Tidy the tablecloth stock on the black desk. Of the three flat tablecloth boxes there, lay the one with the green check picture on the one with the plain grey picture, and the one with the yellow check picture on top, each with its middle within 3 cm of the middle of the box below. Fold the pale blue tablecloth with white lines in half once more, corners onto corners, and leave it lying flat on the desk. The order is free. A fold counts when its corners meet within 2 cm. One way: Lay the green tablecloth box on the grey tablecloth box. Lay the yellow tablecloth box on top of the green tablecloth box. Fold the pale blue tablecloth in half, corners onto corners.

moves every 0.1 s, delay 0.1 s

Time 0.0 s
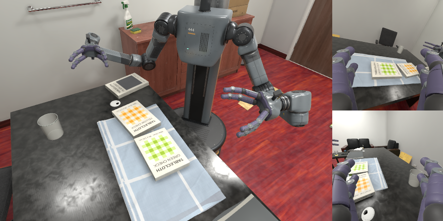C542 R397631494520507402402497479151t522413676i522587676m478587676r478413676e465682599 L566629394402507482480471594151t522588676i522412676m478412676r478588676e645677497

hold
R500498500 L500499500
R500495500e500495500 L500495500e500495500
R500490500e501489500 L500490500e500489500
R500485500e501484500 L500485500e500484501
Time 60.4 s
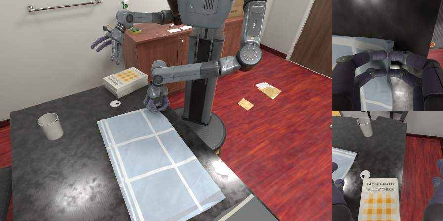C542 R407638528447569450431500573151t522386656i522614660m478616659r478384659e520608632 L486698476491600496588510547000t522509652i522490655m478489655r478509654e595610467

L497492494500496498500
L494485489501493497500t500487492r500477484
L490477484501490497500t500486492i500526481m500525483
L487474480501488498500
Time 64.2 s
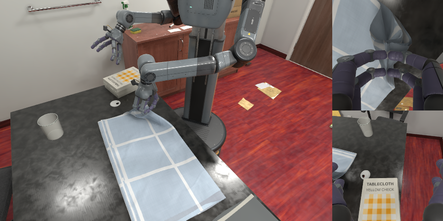C542 R407638528447569450431500573151t522386656i522614660m478616659r478384659e520608632 L473676448491600502550503587000t522509653i522491656m478489655r478509655e583601463

L486483457503479504500e488492498
L491486456504478504500e490491497
L496488455503477506500e498493496
L501491455502477507500e505496495
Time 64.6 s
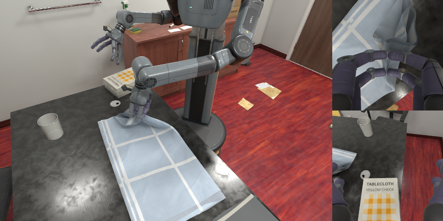C542 R407638528447569450431500573151t522386656i522614660m478616659r478384659e520608632 L468669429484599504519499598000t522509653i522491656m478489655r478509655e579597461

L506495456501477507500e509499496
L508496455501477508500
L509497456501476508500
L510498456501476507500
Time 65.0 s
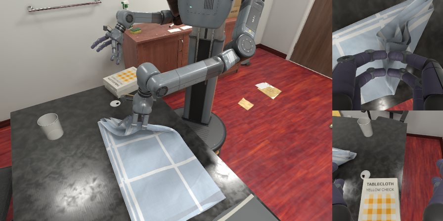C542 R407638528447569450431500573151t522386656i522614660m478616659r478384659e520608632 L470666409473596499484497599000t522509653i522491656m478489655r478509654e582596459

L512500457501477507500
L515503458501477507500
L519508459500478507500
L523511459499478507500
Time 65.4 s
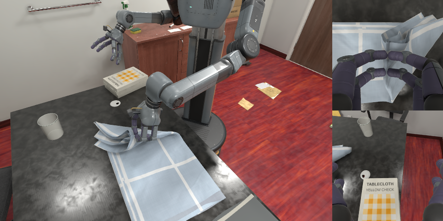C542 R407638528447569450431500573151t522386656i522614660m478616659r478384659e520608632 L476667390465593490451491587000t522509653i522491656m478489655r478508654e586596458

L526513461499478506500e514508502
L527514463499479506500
L528515463499479506500
L528515464499478506500
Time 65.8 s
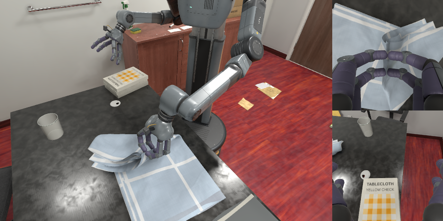C542 R407638528447569450431500573151t522386656i522614660m478616659r478384659e520608632 L488673372462590477427486567000t522509653i522491656m478489655r478508654e591598458

L528514468499480505500
L529514472500482504500
L530513477500483503500
L531513480501484503500
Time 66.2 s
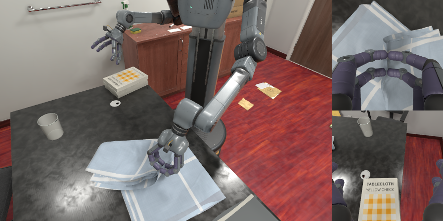C542 R407638528447569450431500573151t522386656i522614660m478616659r478384659e520608632 L501679359464587467412480543000t522509653i522491656m478489655r478508654e594599458

L533512482501485503500
L534513484502485502500
L533512487503485502500
L532510490503486502500e510505501
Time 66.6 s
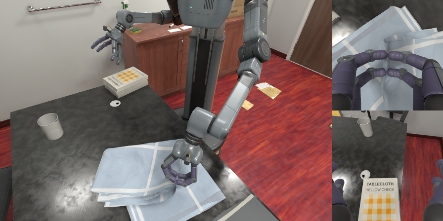C542 R407638528447569450431500573151t522386656i522614660m478616659r478384659e520608632 L515685351469587462405476521000t522509653i522491656m478489655r478508654e599599458

L531508493504487502500i500526481e511505502
L530507495506487502500
L530506496506488501500
L528506498506489501500
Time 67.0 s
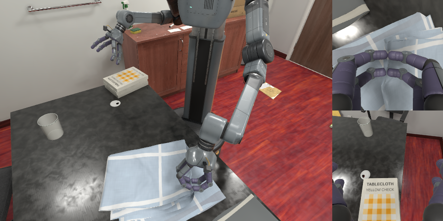C542 R407638528447569450431500573151t522386656i522614660m478616659r478384659e520608632 L529689348474589463404472500000t522509654i522491656m478489655r478508654e604601458

L523504499505491501500
L516502499503493501500
L507501499
hold
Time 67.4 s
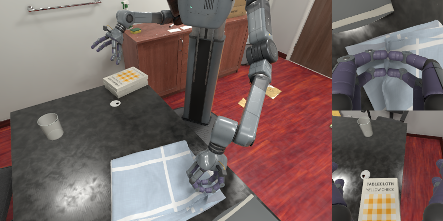C542 R407638528447569450431500573151t522386656i522614660m478616659r478384659e520608632 L538690348477591465405471486000t522509654i522491656m478489655r478508654e607601459

L500500500
hold
hold
L505500502502498501500
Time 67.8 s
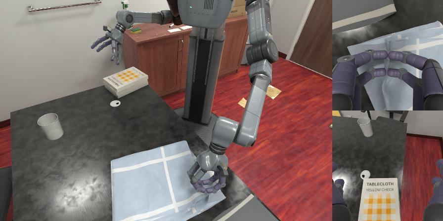C542 R407638528447569450431500573151t522386656i522614660m478616659r478384659e520608632 L538691348477591465405471487000t522509654i522491656m478489655r478508654e607601459

L509501503503496501500
L512502504504495502500
L513503505504494502500
L515503506505493502500
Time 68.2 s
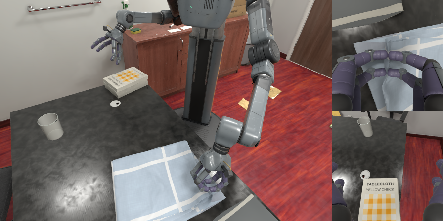C542 R407638528447569450431500573151t522386656i522614660m478616659r478384659e520608632 L543691350477592468407469478000t522509654i522491656m478489655r478508654e610602459

L514502506505493502500
L514502505505494501500
L514503506505494501500
L513502505504494502500t500485491
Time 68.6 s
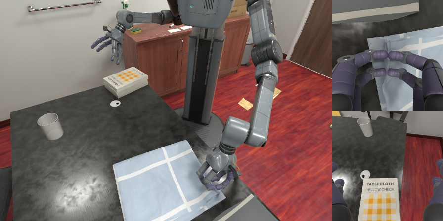C542 R407638528447569450431500573151t522386656i522614660m478616659r478384659e520608632 L549692353478594473411469467000t522509654i522491656m478489655r478508654e614603460

L510502504503496501500
L505501502502498501500
hold
hold
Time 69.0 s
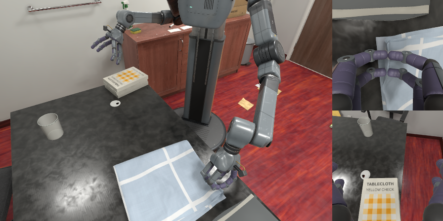C542 R407638528447569450431500573151t522386656i522614660m478616659r478384659e520608632 L552693354477594475413469462000t522509654i522491656m478489655r478508654e615603461

hold
hold
L501500500500500498500
L501500500501500497500t500491494i500518486m500518488r500484489
L500499500502499496500t500502499i500502495m500503496r500499497
